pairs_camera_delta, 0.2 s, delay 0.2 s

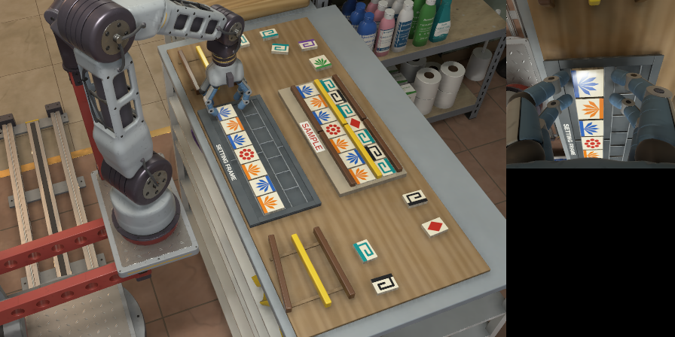R -72 -172 1590, -1 64 77, 94 -25 22, 54, tips 18 -35 147, 18 35 146, -18 35 147, -18 -35 146. Base. Camera 1165, 0 -64 -77

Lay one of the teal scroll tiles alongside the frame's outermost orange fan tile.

position x=+27 y=-69 z=+43 rotation rx=-0.1 ry=+13.4 rz=+16.1 grip=-4 thumb thumb_x=+0 thumb_y=+2 thumb_z=+0 index index_x=+0 index_y=-2 index_z=+0 middle middle_x=+0 middle_y=-2 middle_z=+0 ring ring_x=+0 ring_y=+2 ring_z=+0 | base forward=+0 left=+0 turn_left=+0.0
